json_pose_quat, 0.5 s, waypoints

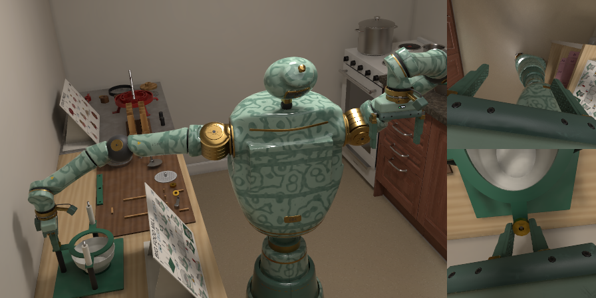R 103 -818 135, 0 0 -100, 98 22 0, 27. L 356 232 545, 7 0 -100, 0 -100 0, 110. Base. Camera 1474 -299 1168, -88 5 -47, 9 99 -6
{"right": {"position": [0.103, -0.818, 0.135], "rotation": [0.000, -0.624, -0.782, 0.000], "gripper": 0.027}, "left": {"position": [0.356, 0.232, 0.545], "rotation": [0.000, 0.999, 0.002, 0.033], "gripper": 0.110}, "base": [0.000, 0.000, 0.000]}

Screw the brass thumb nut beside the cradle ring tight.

{"right": {"position": [0.103, -0.817, 0.135], "rotation": [-0.001, -0.498, -0.867, 0.000], "gripper": 0.042}, "left": {"position": [0.356, 0.233, 0.545]}}
